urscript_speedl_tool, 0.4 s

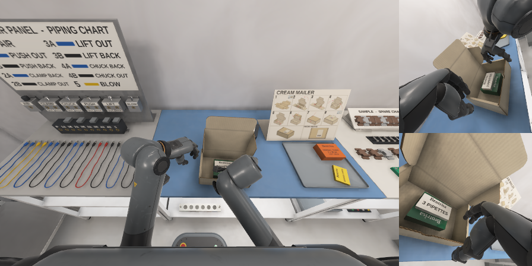R 188 539 244, 18 98 -11, 41 3 91, 74, tips 17 1 124, 28 91 125, 6 92 124, -17 92 121. L -40 463 273, 16 98 14, -74 21 -64, 21, tips 17 -28 124, 25 -65 125, 6 -66 125, -14 -66 121. Base. Head 0 49. Camera 1515, 0 75 66, 100 0 0

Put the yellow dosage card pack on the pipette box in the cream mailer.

speedl(in_tool([-0.157, 0.036, 0.044, -0.08, -0.14, 0.68]), a=5) # right
rq_move(58) # right
set_thumb([0.000, 0.000, 0.000]) # right
set_index([0.000, 0.000, 0.000]) # right
set_middle([0.000, 0.000, 0.000]) # right
set_ring([0.000, 0.000, 0.000]) # right
speedl(in_tool([0.000, 0.000, 0.000, 0.00, 0.00, 0.00]), a=5) # left
rq_move(200) # left
set_thumb([0.000, 0.000, 0.000]) # left
set_index([0.000, 0.000, 0.000]) # left
set_middle([0.000, 0.000, 0.000]) # left
set_ring([0.000, 0.000, 0.000]) # left
set_base([0.000, 0.000, 0.000])
set_head([0.00, 0.00])
